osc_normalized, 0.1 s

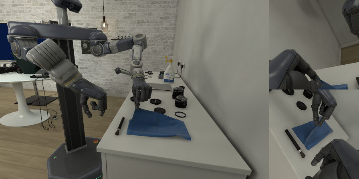R 620 -26 110, 0 0 -100, 31 95 0, 13, tips 15 27 124, 15 67 126, 7 44 74, -10 40 66, -22 39 60. L 641 148 102, 34 -30 -89, -86 28 -42, 0, tips 15 -42 125, 16 -53 126, 7 -45 63, -10 -43 56, -22 -42 51. Camera 1041 -164 346, -77 56 -31, 58 81 3

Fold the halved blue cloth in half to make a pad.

[0.000, 0.000, 0.000, 0.000, 0.000, 0.000, 0.74, 0.000, 0.000, 0.000, 0.000, 0.000, 0.000, 0.000, 0.000, 0.000, 0.000, 0.000, 0.000, 0.000, 0.000, 0.000, -0.013, -0.003, -0.006, 0.000, 0.000, 0.000, 1.00, 0.000, 0.000, 0.000, 0.000, 0.000, 0.000, 0.000, 0.000, 0.000, 0.000, 0.000, 0.000, 0.000, 0.000, 0.000]
